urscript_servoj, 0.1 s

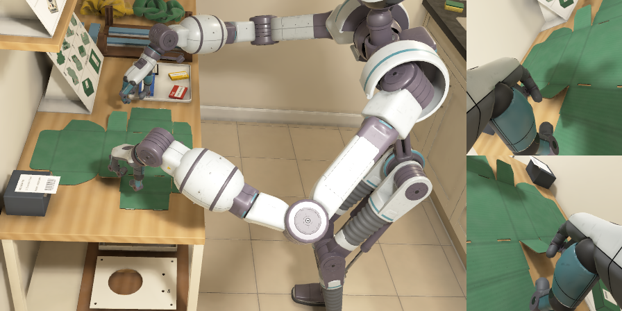R joints 72 45 -50 87 70 -55 -17, 834 -225 68, 14 2 -99, 70 71 11, 25, tips 25 27 133, 25 90 135, 8 54 93. L joints 64 38 -35 87 63 -65 -22, 833 221 70, 12 -2 -99, -70 71 -10, 25, tips 25 -27 133, 25 -90 135, 8 -54 93. Torso joints 495. Base. Camera 722 1582 1246, -12 -78 -61, -99 7 11
servoj([1.2544, 0.7776, -0.8792, 1.5266, 1.2169, -0.9590, -0.3024]) # right
rq_move(201) # right
set_thumb([0.025, 0.027, 0.133]) # right
set_index([0.025, 0.090, 0.135]) # right
set_middle([0.008, 0.054, 0.093]) # right
servoj([1.1197, 0.6567, -0.6106, 1.5229, 1.0979, -1.1273, -0.3773]) # left
rq_move(202) # left
set_thumb([0.025, -0.027, 0.133]) # left
set_index([0.025, -0.090, 0.135]) # left
set_middle([0.008, -0.054, 0.093]) # left
set_torso([0.495])
set_base([0.000, 0.000, 0.0000])

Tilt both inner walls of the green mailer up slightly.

servoj([1.1506, 0.8780, -0.8104, 1.5772, 1.3629, -0.8924, -0.3824]) # right
rq_move(200) # right
set_thumb([0.025, 0.026, 0.133]) # right
set_middle([0.009, 0.054, 0.093]) # right
servoj([1.0081, 0.7432, -0.5258, 1.5739, 1.2347, -1.0786, -0.4351]) # left
rq_move(199) # left
set_thumb([0.024, -0.026, 0.133]) # left
